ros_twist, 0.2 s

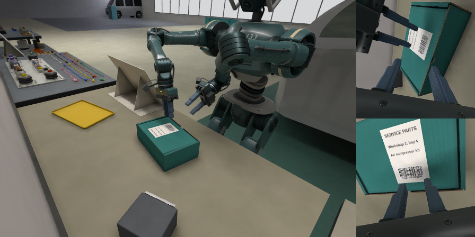R 452 -44 137, 1 23 -97, -2 -97 -23, 30. L 360 -8 161, 87 -1 -50, -50 1 -87, 49. Base. Camera 857 576 554, -51 -69 -51, -82 58 3

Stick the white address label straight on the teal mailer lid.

right_twist: {linear: {x: -0.029, y: -0.209, z: 0.070}, angular: {x: 0.00, y: 0.04, z: 0.00}}
right_gripper: {position: 0.050}
left_twist: {linear: {x: 0.004, y: 0.026, z: 0.068}, angular: {x: 0.00, y: 0.00, z: 0.00}}
left_gripper: {position: 0.050}
cmd_vel: {linear: {x: 0.000, y: 0.000}, angular: {z: 0.00}}
